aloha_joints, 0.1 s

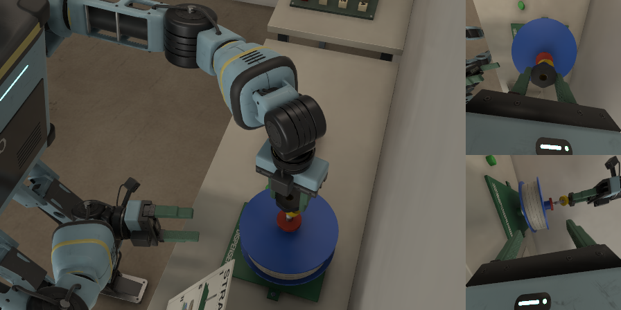R joints 86 8 -128 109 -34 -103 -153, 433 22 113, 97 25 1, -1 0 100, 88. L joints 105 6 -74 50 76 -99 121, 622 74 232, 0 0 -100, 98 -20 0, 47. Torso joints 458. Base. Camera 717 -392 1020, -23 54 -81, 95 32 -5
[1.840, 0.106, -1.284, 0.879, 1.331, -1.730, 2.112, 0.42, 1.509, 0.137, -2.237, 1.902, -0.587, -1.801, -2.672, 0.80, 0.458, 0.000, 0.000, 0.000]

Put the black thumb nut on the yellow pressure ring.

[1.830, 0.108, -1.290, 0.879, 1.321, -1.716, 2.109, 0.33, 1.511, 0.137, -2.235, 1.901, -0.585, -1.796, -2.672, 0.80, 0.458, 0.000, 0.000, 0.000]
